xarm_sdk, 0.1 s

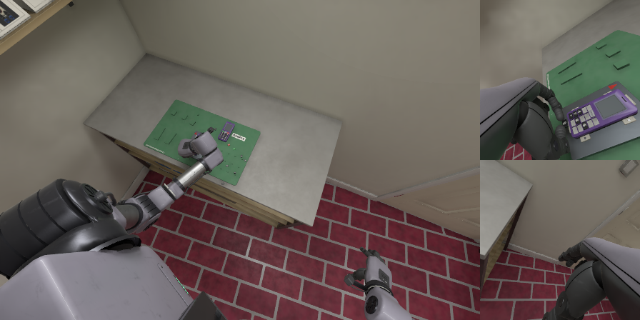R 429 -319 131, 0 0 -100, 100 0 0, 96, tips 15 -12 123, 26 105 124, 5 106 125, -16 106 122, -40 102 103. L 314 474 66, 4 4 -100, 47 -88 -2, 1, tips 16 -34 109, 22 -56 110, 5 -44 65, -12 -41 58, -27 -38 53. Base. Head 45 68. Camera 201 40 889, 27 27 -92, 70 -71 0
right.set_servo_cartesian([428.7, -318.5, 130.8, -179.9, 0.1, 89.9])
right.set_gripper_position(850)
right.move_thumb(15.0, -12.0, 123.1)
right.move_index(25.9, 105.5, 124.4)
right.move_middle(5.0, 106.2, 125.3)
right.move_ring(-16.1, 106.2, 121.7)
right.move_little(-39.7, 102.0, 103.2)
left.set_servo_cartesian([313.9, 473.7, 65.9, -179.0, -3.3, 28.3])
left.set_gripper_position(6)
left.move_thumb(15.6, -34.3, 108.7)
left.move_index(21.6, -55.7, 110.2)
left.move_middle(5.0, -44.3, 64.6)
left.move_ring(-11.6, -41.5, 57.9)
left.move_little(-27.3, -38.4, 52.7)
base.move(0.0, 0.0, 0.0)
head.move(44.5, 67.6)

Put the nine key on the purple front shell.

right.set_servo_cartesian([428.3, -318.9, 130.8, -179.8, 0.1, 89.9])
right.move_thumb(15.0, -11.9, 123.1)
right.move_index(25.9, 105.4, 124.4)
right.move_ring(-16.1, 106.2, 121.8)
left.set_servo_cartesian([323.4, 478.6, 45.4, -179.8, -3.1, 29.1])
left.set_gripper_position(1)
left.move_thumb(16.5, -38.5, 106.4)
left.move_index(21.7, -51.0, 107.8)
left.move_middle(5.0, -44.7, 64.4)
left.move_ring(-11.5, -41.5, 57.8)
left.move_little(-27.2, -39.0, 52.1)
base.move(0.1, 0.0, 0.0)
